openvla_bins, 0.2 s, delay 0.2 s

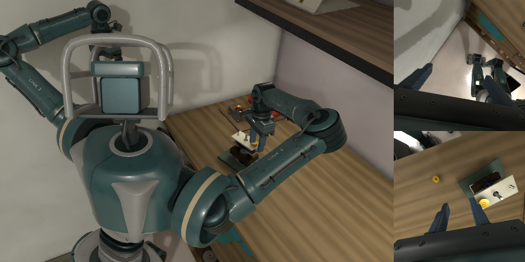R 208 45 1150, 0 79 62, -38 -57 73, 43. L -307 -207 1156, -1 78 62, 79 38 -48, 110. Base. Camera 930, 1 -78 -62

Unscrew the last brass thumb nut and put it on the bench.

129 119 139 127 185 173 100 128 128 128 128 128 128 255 128 128 128
